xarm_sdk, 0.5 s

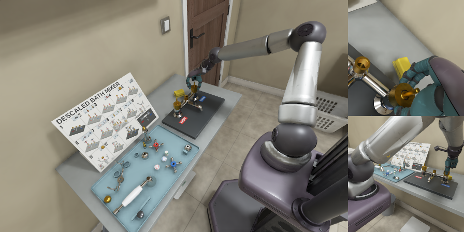R 593 -200 925, -2 0 -100, 98 21 -2, 33, tips 14 22 124, 24 71 125, 6 70 125, -9 40 58, -21 40 53. Base. Camera 121 470 1504, 50 -50 -71, -76 -65 -9
arm.set_servo_cartesian([592.5, -199.5, 925.0, -179.1, 0.0, 102.4])
arm.set_gripper_position(296)
arm.move_thumb(13.6, 22.1, 124.3)
arm.move_index(24.0, 70.7, 125.2)
arm.move_middle(5.6, 70.3, 124.9)
arm.move_ring(-9.5, 40.2, 58.4)
arm.move_little(-21.3, 40.4, 53.2)
base.move(0.0, 0.0, 0.0)

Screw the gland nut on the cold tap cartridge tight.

arm.set_servo_cartesian([592.6, -198.0, 924.9, -179.9, -0.2, 53.0])
arm.set_gripper_position(164)
arm.move_thumb(18.5, 51.1, 115.4)
arm.move_index(22.3, 58.1, 122.1)
arm.move_middle(5.3, 56.8, 120.1)
arm.move_ring(-10.4, 41.6, 56.8)
arm.move_little(-21.4, 41.6, 50.6)
